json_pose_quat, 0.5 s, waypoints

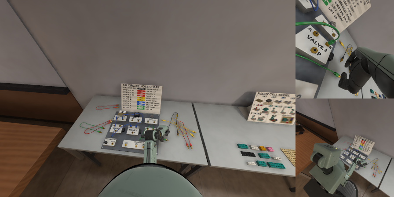R 516 -114 59, -9 -40 -91, 95 -32 5, 11, tips 22 35 129, 24 78 131, 8 53 89, -13 49 79. Base. Head 3 44. Camera 112 5 889, 72 4 -70, 5 -100 0
{"arm": {"position": [0.516, -0.114, 0.059], "rotation": [0.140, 0.797, 0.566, -0.154], "gripper": 0.011, "thumb": [0.022, 0.035, 0.129], "index": [0.024, 0.078, 0.131], "middle": [0.008, 0.053, 0.089], "ring": [-0.013, 0.049, 0.079]}, "base": [0.000, 0.000, 0.000], "head": [0.053, 0.769]}

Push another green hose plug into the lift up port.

{"arm": {"position": [0.516, -0.113, 0.051], "rotation": [0.141, 0.797, 0.567, -0.153], "gripper": 0.010}, "base": [0.001, 0.000, 0.001]}
